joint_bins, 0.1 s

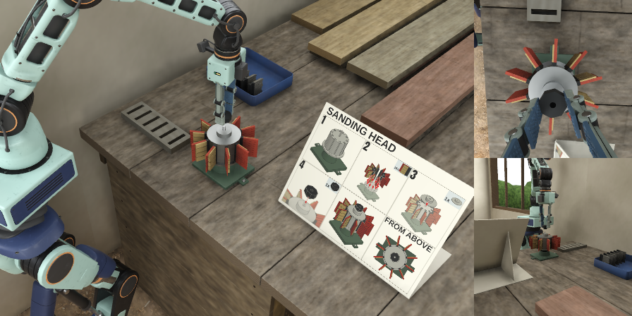R joints 56 30 19 92 -9 60 -128, 419 -343 205, 0 3 -100, 100 5 1, 36. Torso joints 364. Base. Camera -578 -928 1105, 65 35 -68, 50 -87 3

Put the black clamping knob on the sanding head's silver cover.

128 128 128 129 128 127 128 48 128 128 128 128
